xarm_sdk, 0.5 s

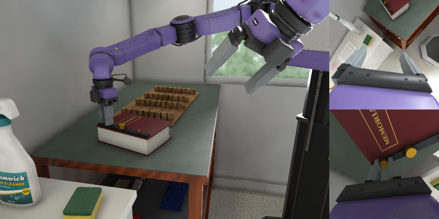R 638 -425 88, 0 0 -100, -11 99 0, 24. L 578 71 321, 21 -62 -76, -87 24 -44, 94. Base. Camera 978 406 436, -55 -77 -34, -81 58 -1
right.set_servo_cartesian([637.7, -425.2, 87.6, -179.9, 0.0, -173.6])
right.set_gripper_position(218)
left.set_servo_cartesian([577.9, 70.9, 321.3, -149.9, -28.8, -121.1])
left.set_gripper_position(850)
base.move(0.0, 0.0, 0.0)

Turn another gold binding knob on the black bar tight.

right.set_servo_cartesian([637.6, -425.3, 87.1, -179.9, 0.0, -137.0])
right.set_gripper_position(308)
left.set_servo_cartesian([578.0, 71.2, 321.2, -149.9, -28.8, -121.2])
